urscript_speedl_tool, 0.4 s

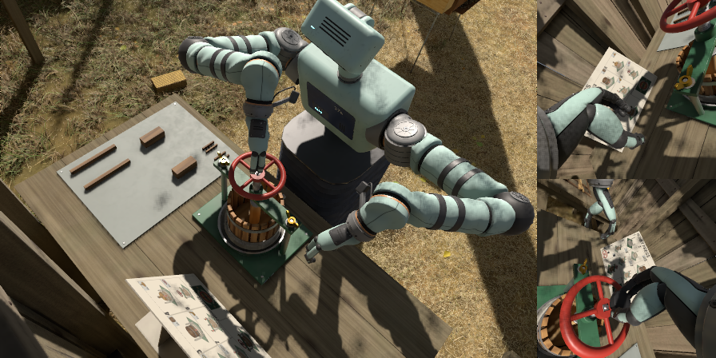R 35 715 523, 0 100 -1, -8 -1 -100, 28, tips 13 19 104, 18 59 105, 4 59 105. L 186 783 334, 1 100 0, 93 -1 35, 43, tips 13 -12 105, 17 -67 105, 4 -67 105. Base. Camera 1042, 7 83 55, 100 -8 0

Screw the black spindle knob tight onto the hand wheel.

speedl(in_tool([0.005, -0.004, 0.017, 0.00, 0.00, 0.00]), a=5) # right
rq_move(214) # right
set_thumb([0.000, 0.000, 0.000]) # right
set_index([0.000, 0.000, 0.000]) # right
set_middle([0.000, 0.000, 0.000]) # right
speedl(in_tool([0.000, 0.000, 0.000, 0.00, 0.00, 0.00]), a=5) # left
rq_move(117) # left
set_thumb([0.000, 0.000, 0.000]) # left
set_index([0.000, 0.000, 0.000]) # left
set_middle([0.000, 0.000, 0.000]) # left
set_base([0.000, 0.000, 0.000])
